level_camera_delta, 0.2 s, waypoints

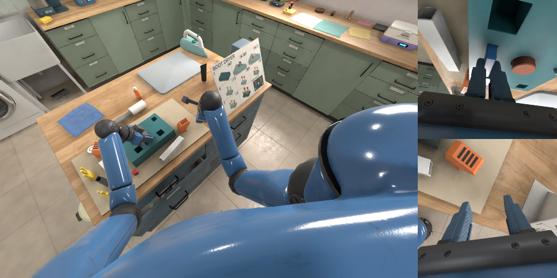R -44 604 513, -23 87 44, 15 -42 90, 52. L -295 665 416, 34 86 37, -74 1 68, 12. Base. Camera 1640, 0 85 53, 100 0 0

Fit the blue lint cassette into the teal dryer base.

R500500500499499501500 L501511499500500501488 B500500500
